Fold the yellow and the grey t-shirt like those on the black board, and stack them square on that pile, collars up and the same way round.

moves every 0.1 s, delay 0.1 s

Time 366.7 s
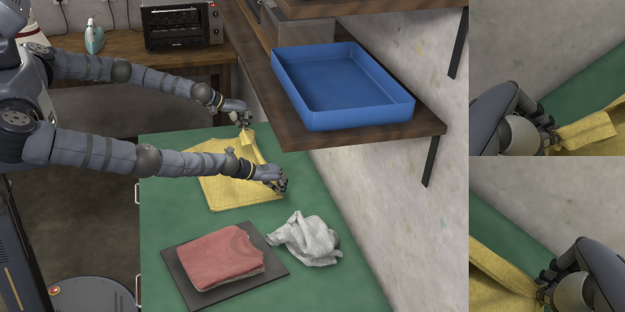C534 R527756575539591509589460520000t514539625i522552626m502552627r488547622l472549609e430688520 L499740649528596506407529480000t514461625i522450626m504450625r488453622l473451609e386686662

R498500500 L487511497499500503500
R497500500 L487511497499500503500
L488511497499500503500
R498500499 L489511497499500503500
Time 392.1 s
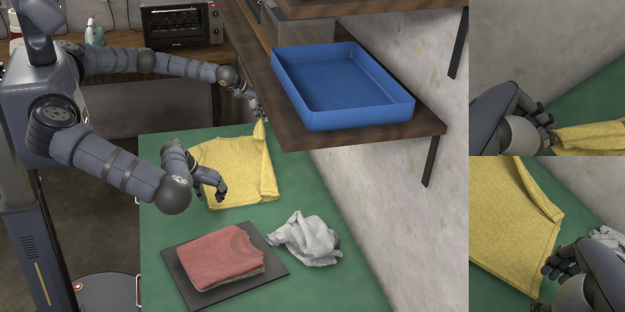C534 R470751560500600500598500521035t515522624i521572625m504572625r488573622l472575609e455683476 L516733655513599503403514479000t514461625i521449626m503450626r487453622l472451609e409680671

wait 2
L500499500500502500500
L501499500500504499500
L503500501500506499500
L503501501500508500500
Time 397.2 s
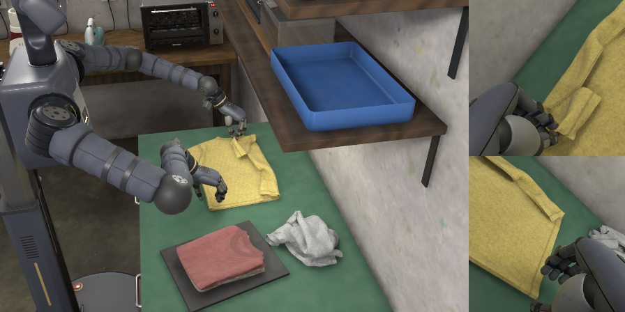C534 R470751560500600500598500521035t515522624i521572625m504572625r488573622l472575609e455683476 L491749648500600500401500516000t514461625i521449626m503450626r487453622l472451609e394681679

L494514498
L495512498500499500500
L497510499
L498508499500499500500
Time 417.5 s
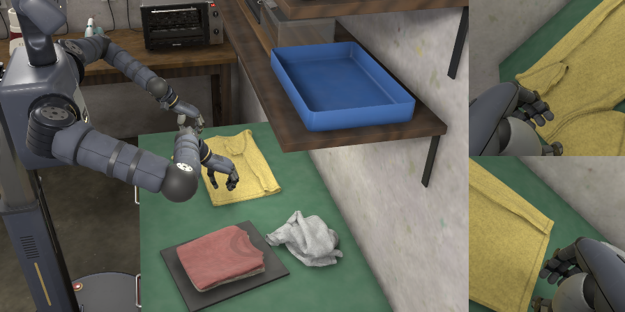C534 R480746568500600500598500521024t515527625i521566625m504566626r488567621l472568609e458680483 L448743643500600500401500484030t515476624i521431625m504431625r487431622l472428610e364673691

R493508500 L479515492500498500500
R494509500 L482517494500498500500
R495507500 L487514496500498500500
R497505500 L492510496
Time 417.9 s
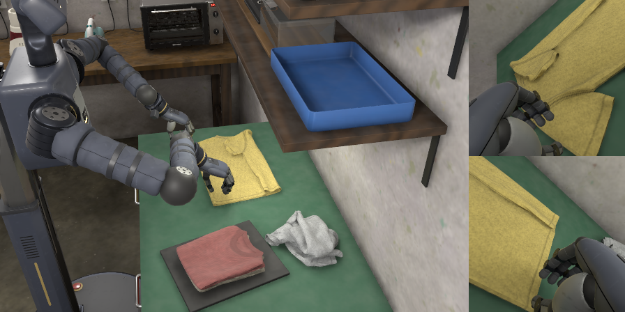C534 R476750568500600500598500521024t515527625i521566625m504566626r488567621l472568609e457682484 L439749640501600500402500480030t515476624i521431625m504431625r487431622l472428610e361675691

L496505498
hold
hold
hold
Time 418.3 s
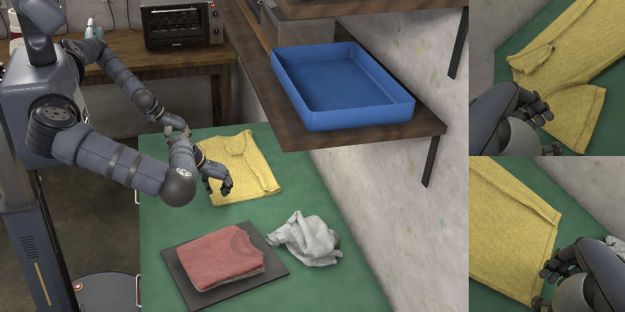C534 R475751568500600500598500521024t515527625i521566625m504566626r488567621l472568609e457683484 L437751639500600500402500479030t515476624i521431625m504431625r487431622l472428610e360676690

hold
R500500500
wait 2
R500502500 L499501498
R500503500 L499503495
R500506500 L498506492
R501508500 L498507491
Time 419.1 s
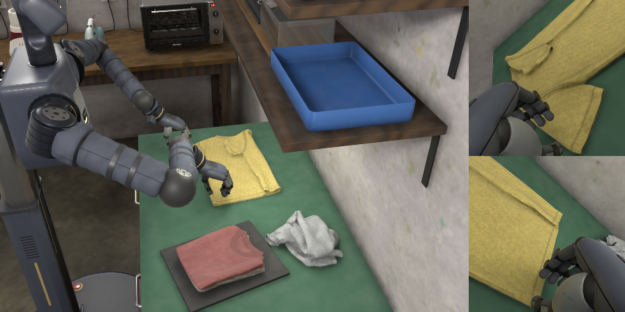C534 R475752568500600500598500521024t515527625i521566625m504566626r488567621l472568609e457684484 L436752638500600500402500479030t515476624i521431625m504431625r487431622l472428610e361677690

R500509500 L498508492
R500508500e500501502 L498509494
R500509500 L498510496
R501509500 L499510498
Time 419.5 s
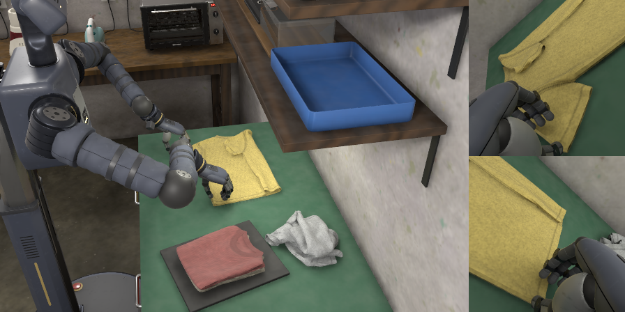C534 R476756568500600500598500521024t515527625i521566625m504566626r488567621l472568609e456685485 L435756635500600500402500479030t515476624i521431625m504431625r487431622l472428610e362680689

R500510500 L500510499
R500509500 L500508500
R500507500 L500506500
R500504500 L500505500
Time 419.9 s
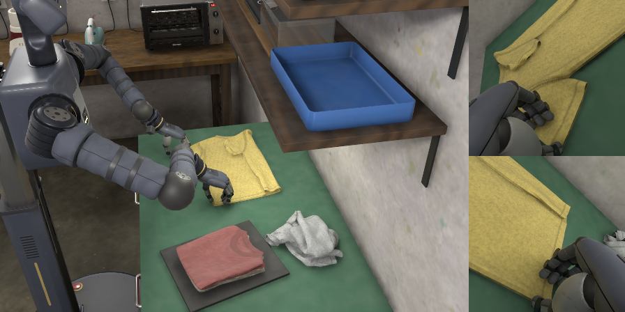C534 R476760568500600500598500521024t515527625i521566625m504566626r488567621l472568609e455687485 L435760634500600500402500479030t515476624i521431625m504431625r487431622l472428610e363683688

hold
Rm500501500
Li500500501
Ri501501500 Lm500500501
Rt500506500i501496500m500496500r500496500l500496500 Lt500495500i500502501m500503501r500504500l500504500
R501501500i500495500r500495500l500495500 L501502500i500505500m500504500r500505500l500505500
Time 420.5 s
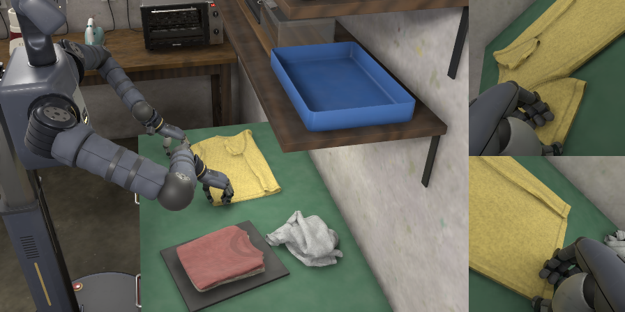C534 R476761568500600500598500521024t515527625i521566625m504566625r488566621l472568609e455688485 L436761634501600500402501479029t515476625i521432626m504431625r487431622l472429610e363683688

R503501501t500507499i500495500m500495500l501495500 L503502501t500494500i500506500m500505500r500505500l500506500
R504502501t500506500i500494500m500495500r500495500l501495500 L503502501t500495500i500507500m500506500r500505500l501506500
R503502500t500505500i500495500m500496500r500495500l500495500 L503502501t500495500i500507500m500505500r500505500l501506500
R503501500t500505500i500495500m500496500r500495500l500495500 L503502501t500495500i500507500m500505500r500505500l500506500
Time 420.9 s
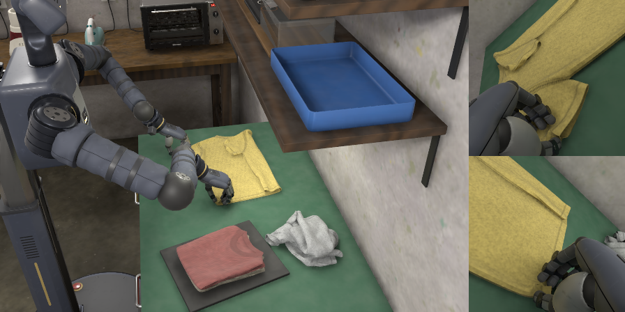C534 R477761568501600500598499521010t515534625i521559626m504560625r488560622l473562609e455688486 L437760635501600500402501479017t515469625i521438626m504437626r487437622l472436610e363683688

R503502501t500506499i500494499m500496500r500495500l500495500 L503502501t500495500i500508499m500505500r500505500l500506500
Rt499506500i500494500m500496501r500495500l500495500 L504502501t500495500i500508499m500505500r500505500l500506500
R501501500t500506500i500495500m500496501r500495500l500495500 L503502501t500494500i500508499m500505500r500505500l500506500
Rt500507499i500494499m500495500r500495500l500495500 L502502500t500494499i500506499m500505500r500505500l500506499
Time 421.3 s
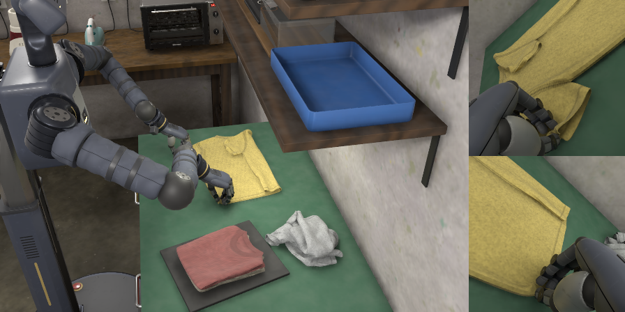C534 R478761568501600500598499521001t515539625i521554626m504555625r488554622l472555609e455687486 L439761635501600500402501479004t515464625i521446626m504444625r487444622l472444610e364684687

Rt500508499i500493499m500494500r500495500l500495500 Lt500494500i500506499m500505500r500505500l500506499
Rt500503498m500494499r500495500l500496500 Lt500492500i500505499m500505500r500505500
Rt500506498i499497499m500498499 Lt500497499m500506500r500506500
Rt501513496i499494498m500496498 Lt500495498i500504499m500501499
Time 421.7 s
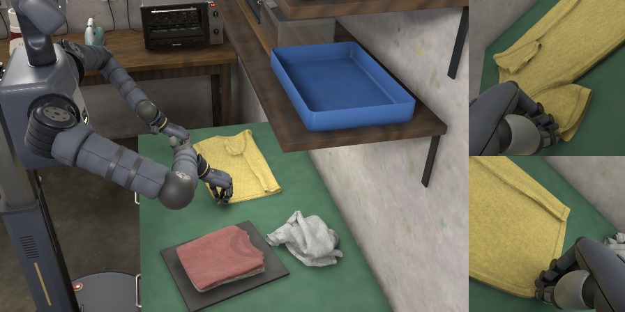C534 R478760568501600500598500521000t515538626i522550626m504551626r487548622l472550609e455687486 L439760635501600500402501479000t515461626i521448626m504449626r487450622l472450609e364684687

Rt502521494i499492497m501496498 Lt501485496i499509497m500505498
Rt503524492i499490496m501494497 Lt502478494i499511496m500505498
Lt502474491i498513494m501507497
hold
